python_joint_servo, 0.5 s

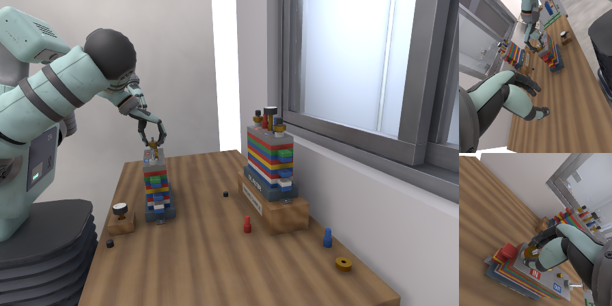R joints 136 31 -84 113 -130 109 -97, 421 71 978, 0 1 -100, 99 -12 0, 21, tips 13 22 104, 21 54 105, 5 56 106. L joints 99 127 -64 122 -63 84 117, 371 340 1041, 0 0 -100, -50 87 0, 34, tips 13 -16 104, 20 -62 105, 5 -63 105. Torso joints 136. Base. Camera 450 -800 1180, 23 93 -28, 97 -25 -5
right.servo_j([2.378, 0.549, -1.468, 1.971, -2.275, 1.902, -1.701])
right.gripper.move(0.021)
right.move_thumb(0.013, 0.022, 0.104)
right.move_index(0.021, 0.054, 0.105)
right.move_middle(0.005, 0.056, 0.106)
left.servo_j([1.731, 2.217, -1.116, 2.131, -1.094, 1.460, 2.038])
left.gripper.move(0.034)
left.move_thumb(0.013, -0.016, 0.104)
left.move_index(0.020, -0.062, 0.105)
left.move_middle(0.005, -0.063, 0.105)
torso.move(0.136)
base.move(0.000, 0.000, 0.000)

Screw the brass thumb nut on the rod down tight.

right.servo_j([2.477, 0.290, -1.599, 1.511, -2.094, 2.417, -1.284])
right.gripper.move(0.006)
right.move_thumb(0.014, 0.040, 0.099)
right.move_index(0.019, 0.045, 0.103)
right.move_middle(0.005, 0.046, 0.102)
left.servo_j([1.736, 2.222, -1.108, 2.133, -1.092, 1.467, 2.040])
left.move_index(0.020, -0.063, 0.105)
torso.move(0.134)
